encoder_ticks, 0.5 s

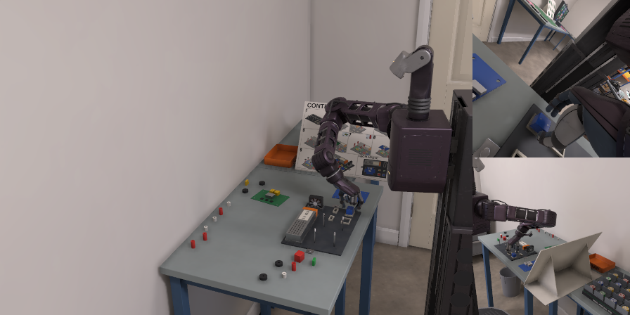R joints 82 49 -114 129 106 -70 -97, 236 -131 42, -2 2 -100, -97 22 2, 33, tips 13 16 104, 20 62 105, 6 62 105, -9 34 55, -18 33 50. Torso joints 649. Base. Camera 268 1549 992, 20 -89 -41, -98 -20 -5
2977,2611,751,3511,3257,1254,943,33,13,16,104,20,62,105,6,62,105,-9,34,55,-18,33,50,649,0,0,2048

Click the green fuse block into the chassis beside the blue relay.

3070,2401,805,3429,3404,1271,1031,34,13,16,104,20,63,105,6,63,105,-9,34,55,-18,33,49,650,0,0,2048
